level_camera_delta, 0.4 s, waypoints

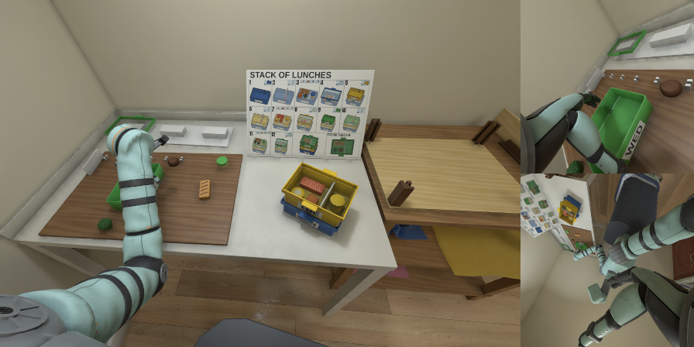R 458 -59 -126, -69 -41 59, -59 80 -13, 81, tips 13 -10 103, 18 89 104, 3 90 105. L -376 481 427, 4 100 5, 91 -1 -41, 81, tips 13 29 92, 18 -107 92, 3 -108 94. Base. Head 16 42. Camera 571, -3 75 66, 100 3 0

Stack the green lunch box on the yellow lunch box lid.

R501500499500500500500 L485502502498484502500t500500500i500500500m500500499 B500500500 E497497
